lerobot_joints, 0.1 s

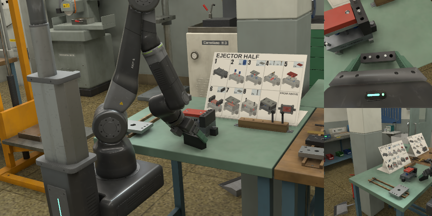R joints 52 27 132 120 27 28, 340 -161 39, 64 -17 -75, -26 -96 0, 96. Torso joints 456. Base. Camera -932 -913 652, 78 54 -31, 55 -83 -8
{"j1.pos": 51.7, "j2.pos": 27.2, "j3.pos": 131.9, "j4.pos": 120.1, "j5.pos": 27.0, "j6.pos": 27.9, "grip.pos": 87, "t1.pos": 455.9, "forward.pos": 0.0, "left.pos": 0.0, "turn_left.pos": 0.0}

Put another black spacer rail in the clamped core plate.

{"j1.pos": 50.4, "j2.pos": 24.7, "j3.pos": 131.3, "j4.pos": 116.0, "j5.pos": 25.1, "j6.pos": 33.7, "grip.pos": 78, "t1.pos": 455.9, "forward.pos": 0.1, "left.pos": 0.1, "turn_left.pos": 0.0}
